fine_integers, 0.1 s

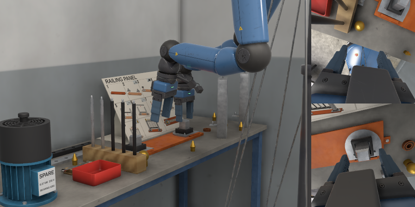R 543 -239 85, -1 0 -100, 0 -100 0, 73. L 370 177 179, 18 3 -98, 16 -99 0, 73. Base. Camera -531 1421 483, 59 -79 -17, -80 -59 -1
54251,-23894,8501,31392,-47,-82,7324,36976,17680,17920,-31055,-2526,-2897,7325,0,0,0

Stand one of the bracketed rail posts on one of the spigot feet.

54281,-23896,8700,31394,-49,-115,7324,36991,17679,18182,-31053,-2527,-2882,7325,-9,8,0
